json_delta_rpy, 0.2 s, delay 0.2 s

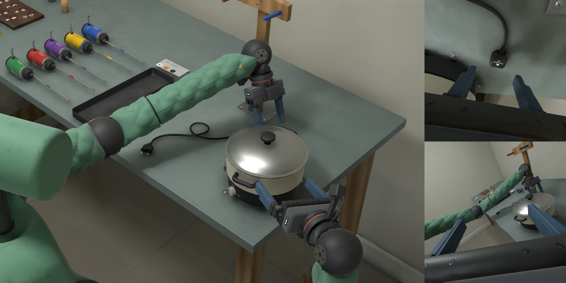R 595 -180 333, 36 93 -7, 91 -37 -21, 110. L 1009 207 73, -8 -44 -89, 98 -18 0, 66. Camera -268 -816 1290, 56 55 -62, 72 -69 3

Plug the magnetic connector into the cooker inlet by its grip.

{"right": {"position": {"x": 0.0, "y": -0.1, "z": 0.0}}, "left": {"position": {"x": 1.5, "y": -4.7, "z": -11.5}, "rotation": {"roll": -0.9, "pitch": 0.3, "yaw": 0.0}}}
